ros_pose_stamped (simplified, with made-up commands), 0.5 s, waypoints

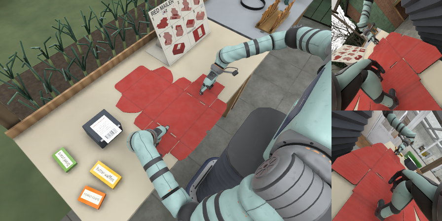R 407 -171 21, 1 10 -99, 12 99 10, 31, tips 13 9 91, 13 70 91, 5 36 62. L 406 172 20, 2 -10 -99, -12 99 -10, 31, tips 13 -10 91, 13 -70 91, 5 -37 62. Base. Camera 166 457 829, 33 -42 -84, -76 -65 3
right_pose: {position: {x: 0.4071, y: -0.1706, z: 0.0207}, orientation: {x: 0.059, y: 0.997, z: 0.052, w: 0.002}}
right_gripper: {position: 0.0309}
right_thumb: {thumb_x: 0.0129, thumb_y: 0.0095, thumb_z: 0.0908}
right_index: {index_x: 0.0130, index_y: 0.0697, index_z: 0.0912}
right_middle: {middle_x: 0.0054, middle_y: 0.0364, middle_z: 0.0622}
left_pose: {position: {x: 0.4061, y: 0.1725, z: 0.0198}, orientation: {x: -0.061, y: 0.997, z: -0.052, w: 0.005}}
left_gripper: {position: 0.0309}
left_thumb: {thumb_x: 0.0132, thumb_y: -0.0098, thumb_z: 0.0909}
left_index: {index_x: 0.0129, index_y: -0.0698, index_z: 0.0912}
left_middle: {middle_x: 0.0052, middle_y: -0.0368, middle_z: 0.0625}
base: {forward: 0.0000, left: 0.0000, turn_left: 0.000}

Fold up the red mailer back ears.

right_pose: {position: {x: 0.5185, y: -0.1695, z: 0.0140}, orientation: {x: 0.062, y: 0.997, z: 0.052, w: 0.011}}
right_gripper: {position: 0.0312}
right_thumb: {thumb_x: 0.0126, thumb_y: 0.0089, thumb_z: 0.0909}
right_middle: {middle_x: 0.0054, middle_y: 0.0363, middle_z: 0.0621}
left_pose: {position: {x: 0.5171, y: 0.1728, z: 0.0132}, orientation: {x: -0.059, y: 0.997, z: -0.050, w: 0.014}}
left_gripper: {position: 0.0311}
left_thumb: {thumb_x: 0.0131, thumb_y: -0.0099, thumb_z: 0.0903}
left_index: {index_x: 0.0130, index_y: -0.0699, index_z: 0.0911}
left_middle: {middle_x: 0.0052, middle_y: -0.0369, middle_z: 0.0629}
base: {forward: 0.0000, left: 0.0001, turn_left: 0.000}
